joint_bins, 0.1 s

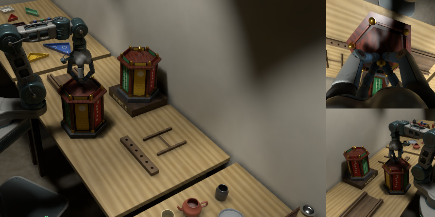R joints 56 -16 -20 116 0 85 -72, 331 -284 295, 0 0 -100, 85 53 0, 15, tips 0 -16 156, 18 0 157, 0 18 157, -16 0 156. Torso joints 577. Base. Camera -892 -1194 1269, 74 29 -60, 42 -90 8

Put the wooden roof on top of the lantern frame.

128 128 129 130 128 126 128 1 128 128 128 128 128 128 128 128 128 128 128 128 128 128 128 128
